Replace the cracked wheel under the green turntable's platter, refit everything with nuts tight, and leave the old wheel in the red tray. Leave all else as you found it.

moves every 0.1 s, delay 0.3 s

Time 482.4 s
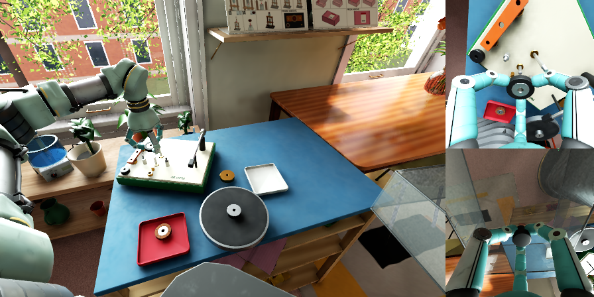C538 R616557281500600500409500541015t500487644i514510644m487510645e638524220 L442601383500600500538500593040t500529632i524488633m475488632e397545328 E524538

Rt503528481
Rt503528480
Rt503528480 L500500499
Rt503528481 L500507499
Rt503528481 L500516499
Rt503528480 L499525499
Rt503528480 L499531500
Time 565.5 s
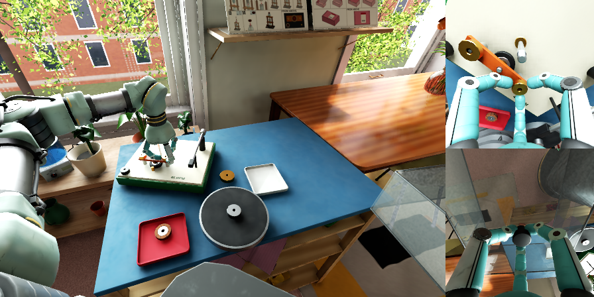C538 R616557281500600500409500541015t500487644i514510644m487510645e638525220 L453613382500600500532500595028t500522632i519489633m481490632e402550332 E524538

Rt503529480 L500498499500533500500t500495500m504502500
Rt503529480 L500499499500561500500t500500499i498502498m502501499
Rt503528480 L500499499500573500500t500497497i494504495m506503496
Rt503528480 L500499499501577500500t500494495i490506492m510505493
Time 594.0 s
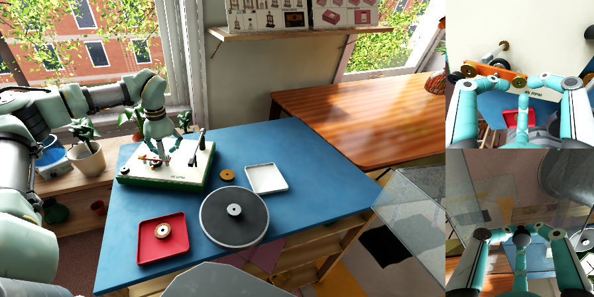C538 R616556281500600500409500541015t500487644i514510644m487510645e638524220 L454605380500600500579500561039t500528632i522483632m475491632e403544331 E524538

Rt503529480 L558491449500509500500
Rt503529480 L559496447500509500500
Rt503529480 L560498446500510500500e536495519
Rt503529480 L560499445499510500500e541494520
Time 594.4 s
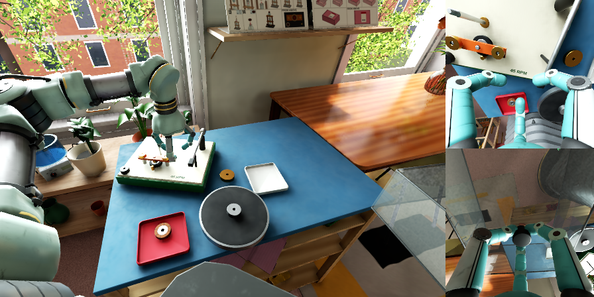C538 R616556281500600500409500541015t500487644i514510644m487510645e638524220 L467597370500600500583500556047t500532632i527484633m472485632e405541333 E524538

Rt503529480 L560499445499510500500
Rt503529480 L560501446499510499500
Rt503529480 L559504447500510499500
Rt503529480 L554515451500509499500
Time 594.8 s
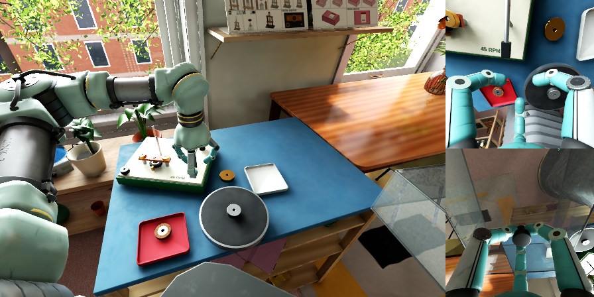C538 R616557281500600500409500541015t500487644i514510644m487510645e638524220 L485598354499600500588500547048t500532632i527484633m473485632e415540338 E524538

Rt503529480 L545531459500507499500
Rt503529480 L532540469499505499500
Rt503529480 L519541481
Rt503529480 L508531490
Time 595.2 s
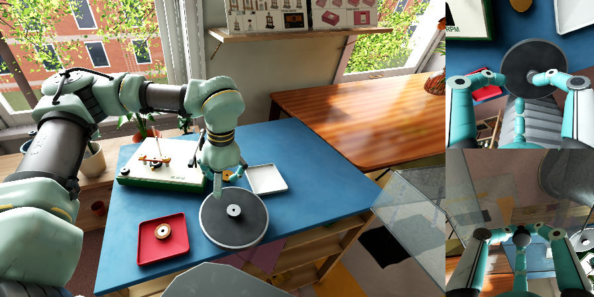C538 R615557281500600500409500541015t500487644i514510644m487510645e638524220 L504602337500600501593500537048t500532632i527484633m473485632e434541345 E524538

Rt503529480
Rt503529480
Rt503529480 L499502499
Rt503529480
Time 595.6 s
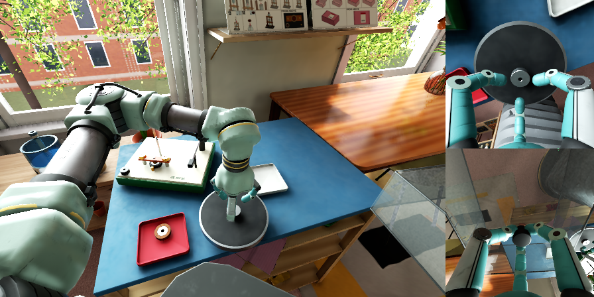C538 R615557281500600500409500541015t500487644i514510644m487510645e638524220 L509612332500600500594500535048t500532632i527484633m473485632e440547346 E524538

Rt503529480
Rt503529480
Rt503529480
Rt503529480
Rt503529480 L497499500
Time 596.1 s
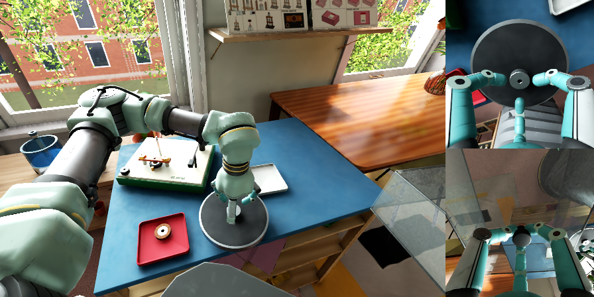C538 R615557281500600500409500541015t500487644i514510644m487510645e638524220 L509613332500600500594500535048t500532632i527484633m473485632e440549347 E524538

Rt503529480
Rt503529480
Rt503529480
Rt503529480
Rt503529480
Rt503529480
Rt503529480 L499500500
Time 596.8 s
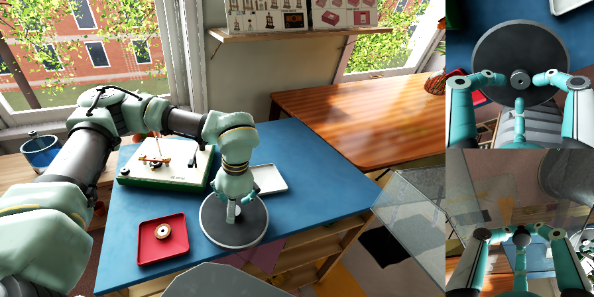C538 R615557281500600500409500541015t500487644i514510644m487510645e638524220 L509613332500600500594500535048t500532632i527484633m473485632e440549347 E524538

Rt503529480 L499506500500501500500
Rt503529480 L500513499
Rt503529480 L500518499500502500500
Rt503529480 L500518499t500497500i496502500m504502500
Rt503529480 L499513499t500496500i496503500
Rt503529480 L499507499501500500500i496503500m504502500
Rt503529480 Lt500494500i496503500m504502500
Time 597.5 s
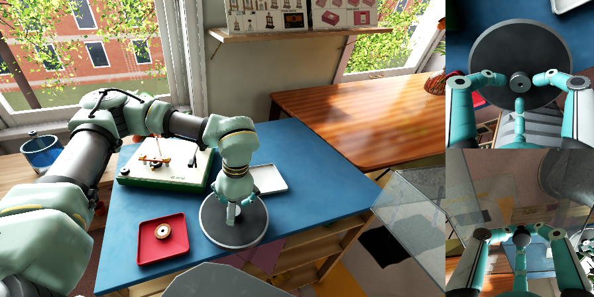C538 R615557281500600500409500541015t500487644i514510644m487510645e638524220 L509617332500600500594500533047t500531632i527484633m473485632e441552347 E524538

Rt503529480 Li495502500m504502500
Rt503529480 Lt500496500i495502500m500500501
Rt503529480 Lt500498498i495503497m505503497
Rt503529480 Lt500491494i486508490m515508490
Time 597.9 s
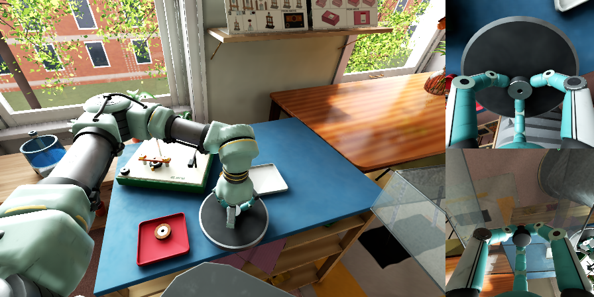C538 R615557281500600500409500541015t500487644i514510644m487510645e638524220 L509620332500600500594500533036t500526632i522487633m477487633e441553347 E524538

Rt503529480 Lt500486491i479512484m521512484
Rt503529480 Lt500489494i484510489m517509489
Rt503529480
Rt503529480 Lt500489494i483510489m517510489
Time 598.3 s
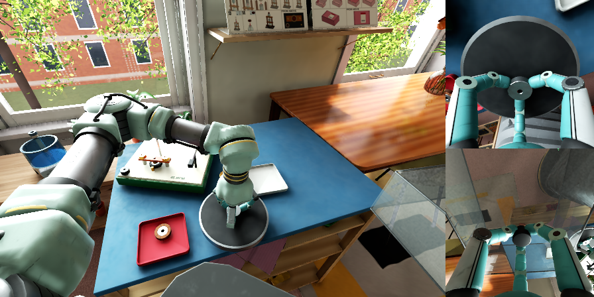C538 R615557281500600500409500541015t500487644i514510644m487510645e638524220 L509620332500600500594500533033t500524632i521488632m479488632e441553347 E524538

Rt503529480 Li483510488
Rt503529480
Rt503529480
Rt503529480 Lt500488493i482510488m517511488
Rt503529480 Lt500487493i482511487m518511488
Rt503529480
Rt503529480 Lt500487492i481511486m519511487
Rt503529480 L499498500t500486492
Rt503529480 L499494500i480512485m519512486
Rt503529480 L499487500m520512486
Rt503529480 L499473499t500485491i479512484m521513485
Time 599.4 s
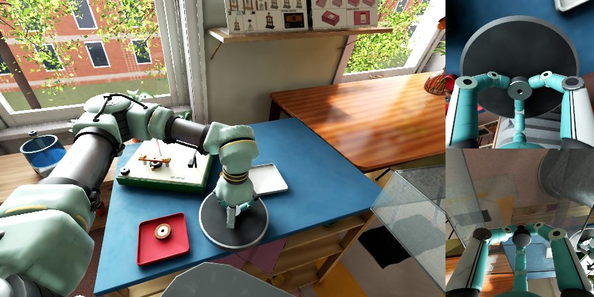C538 R615557281500600500409500541015t500487644i514510644m487510645e638524220 L509620332500600500594500533032t500524632i521488632m479488632e441553347 E524538

Rt503529480 L499457499t500483489i478513482m522513483
Rt503529480 L499440499
Rt503529480 L497427500i477513483
Rt503529480 L492423506
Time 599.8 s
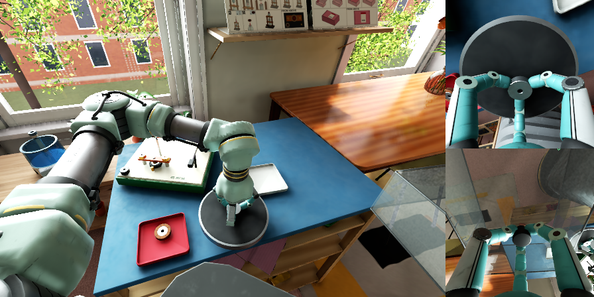C538 R615557281500600500409500541015t500487644i514510644m487510645e638524219 L509615332500600500594500533032t500524632i521489632m479488632e441550346 E524538

Rt503529480 L483426513
Rt503529480 L470441525
Rt503529480 L458458537
Rt503529480 L448475546
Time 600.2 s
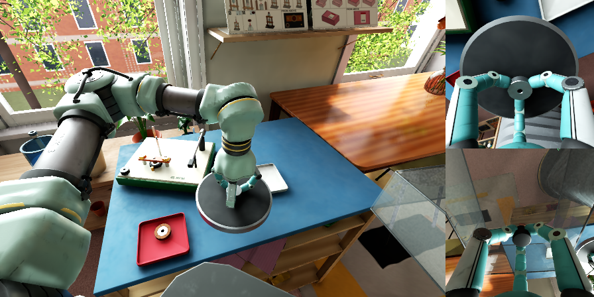C538 R615557281500600500409500541015t500487644i514510644m487510645e638524220 L508597333500600501594500533032t500524632i521489632m479488632e439540345 E524538

Rt503529480 L444487551
Rt503529480 L442493552
Rt503529480 L442496552
Rt503529480 L442496552
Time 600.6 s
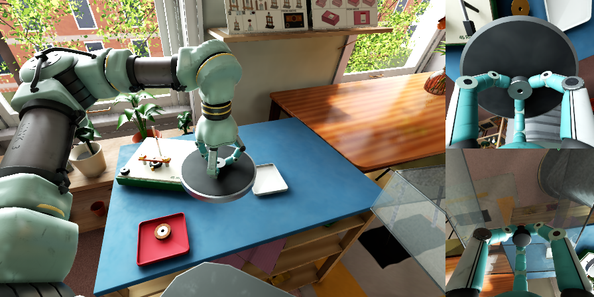C538 R615557281500600500409500541015t500487644i514510644m487510645e638524220 L495585346500600500594500533032t500524632i521489632m479488632e424531340 E524538

Rt503529480 L441496552
Rt503529480 L441496552
Rt503529480 L441497552500499500500m521514483
Rt503529480 L442497552
